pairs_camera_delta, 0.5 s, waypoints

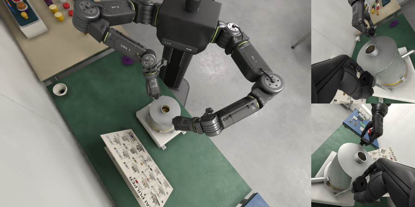R -5 -49 899, -8 35 93, 28 91 -32, 24, tips 9 13 104, 12 61 105, 6 37 53, -8 35 47, -19 35 43. L 112 102 848, -7 35 93, 94 33 -5, 24, tips 13 -14 104, 12 -64 106, 6 -38 53, -8 -34 48, -19 -34 43. Base. Camera 1844, 7 -36 -93

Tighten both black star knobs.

R: position x=-1 y=+1 z=+0 rotation rx=+4.4 ry=-19.3 rz=-50.8 grip=+3 thumb thumb_x=+4 thumb_y=-1 thumb_z=+0 index index_x=+1 index_y=+5 index_z=+0 middle middle_x=-1 middle_y=-1 middle_z=+8 ring ring_x=+0 ring_y=-1 ring_z=+5 little little_x=+0 little_y=-2 little_z=+4 | L: position x=+1 y=+1 z=+0 rotation rx=+4.1 ry=-19.2 rz=-50.6 grip=+4 thumb thumb_x=+0 thumb_y=+2 thumb_z=+0 index index_x=+1 index_y=-4 index_z=-1 middle middle_x=-1 middle_y=+1 middle_z=+8 ring ring_x=-1 ring_y=+0 ring_z=+4 little little_x=+1 little_y=+1 little_z=+4 | base forward=+0 left=+0 turn_left=+0.0
